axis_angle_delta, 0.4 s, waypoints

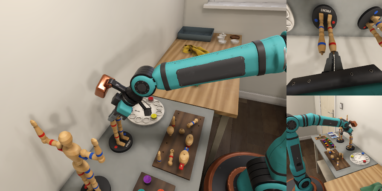R 691 219 188, 58 27 -77, -42 91 0, 5. Camera 324 562 679, 41 -66 -63, -88 -48 -7

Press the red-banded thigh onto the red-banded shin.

position: 0.0 0.1 0.0; rotation: -0.19 0.90 0.40 0.1; gripper: 1.6
